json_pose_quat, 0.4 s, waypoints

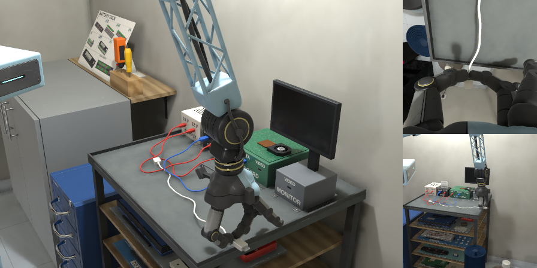R 639 293 40, 7 3 -100, 34 94 5, 0, tips 0 -15 158, 30 117 163, 0 7 160, -30 115 165. Base. Camera 1010 -476 676, -46 79 -41, 86 51 0
{"arm": {"position": [0.639, 0.293, 0.040], "rotation": [0.029, 0.174, 0.984, 0.021], "gripper": 0.000, "thumb": [0.000, -0.015, 0.158], "index": [0.030, 0.117, 0.163], "middle": [0.000, 0.007, 0.160], "ring": [-0.030, 0.115, 0.165]}, "base": [0.000, 0.000, 0.000]}

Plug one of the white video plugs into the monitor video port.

{"arm": {"position": [0.722, 0.241, 0.053], "rotation": [0.067, 0.125, 0.990, 0.020], "thumb": [0.000, -0.013, 0.157], "index": [0.030, 0.114, 0.165], "middle": [0.000, 0.002, 0.158], "ring": [-0.030, 0.119, 0.161]}}
